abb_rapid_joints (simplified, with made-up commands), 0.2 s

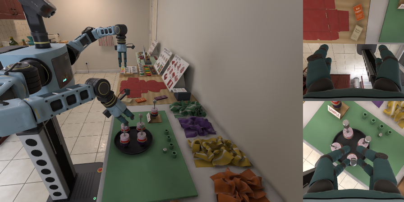R joints 83 86 -87 136 -101 59 -74, 427 -231 1044, 41 29 -86, 59 -81 1, 13, tips 19 -15 131, 19 15 131, -19 16 131, -19 -16 131. L joints 143 68 -124 114 113 -98 131, 401 304 1170, 0 0 -100, 0 -100 0, 112, tips 19 66 131, 19 -66 131, -19 -66 131, -19 66 131. Torso joints 762. Base. Camera 455 -787 1444, 13 87 -48, 99 -14 2
T_ROB_R: MoveAbsJ [83.3,86.2,-86.6,135.8,-101.3,59.0,-74.1], v10, fine, tool0;
T_ROB_R: g_MoveTo 13.4;
T_ROB_R: Set_thumb [18.6,-15.0,130.8];
T_ROB_R: Set_index [18.6,14.6,130.8];
T_ROB_R: Set_middle [-18.6,16.0,131.1];
T_ROB_R: Set_ring [-18.6,-16.0,131.1];
T_ROB_L: MoveAbsJ [143.1,68.3,-124.3,113.6,112.7,-97.7,131.2], v10, fine, tool0;
T_ROB_L: g_MoveTo 111.7;
T_ROB_L: Set_thumb [18.6,66.1,131.0];
T_ROB_L: Set_index [18.6,-66.1,131.0];
T_ROB_L: Set_middle [-18.6,-66.1,131.0];
T_ROB_L: Set_ring [-18.6,66.1,131.0];
Set_torso [762.4];
Set_base [0.0,0.0,0.0];

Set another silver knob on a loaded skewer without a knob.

T_ROB_R: MoveAbsJ [82.6,86.2,-86.9,136.4,-101.4,58.1,-74.3], v40, fine, tool0;
T_ROB_R: g_MoveTo 13.6;
T_ROB_R: Set_thumb [18.6,-15.0,130.6];
T_ROB_R: Set_index [18.6,14.9,130.9];
T_ROB_R: Set_middle [-18.6,11.5,129.6];
T_ROB_R: Set_ring [-18.6,-10.8,129.3];
Set_base [-0.1,-0.2,0.0];
